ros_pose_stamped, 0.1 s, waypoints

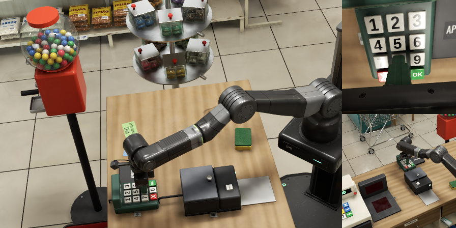R 740 -343 53, 0 0 -100, -71 -71 0, 0. Camera 1533 594 1568, -52 -50 -69, -63 77 -8
pose: {position: {x: 0.7399, y: -0.3431, z: 0.0530}, orientation: {x: -0.923, y: 0.384, z: 0.000, w: 0.001}}
gripper: {position: 0.0000}

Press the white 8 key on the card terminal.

pose: {position: {x: 0.7398, y: -0.3417, z: 0.0645}, orientation: {x: -0.925, y: 0.380, z: -0.001, w: 0.001}}
gripper: {position: 0.0004}
